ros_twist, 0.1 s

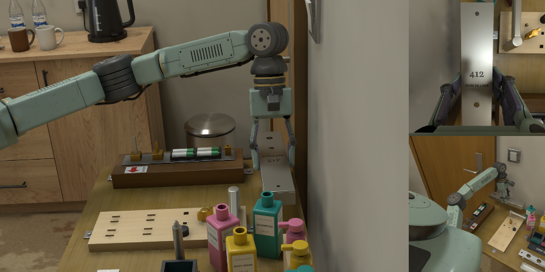R 851 -110 91, -5 -24 -97, -97 23 0, 57. Base. Camera 550 -1076 610, 15 90 -41, 98 -20 -8

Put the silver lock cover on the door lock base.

twist: {linear: {x: -0.006, y: 0.006, z: 0.191}, angular: {x: 0.00, y: 0.00, z: 0.00}}
gripper: {position: 0.045}
cmd_vel: {linear: {x: 0.000, y: 0.000}, angular: {z: 0.00}}
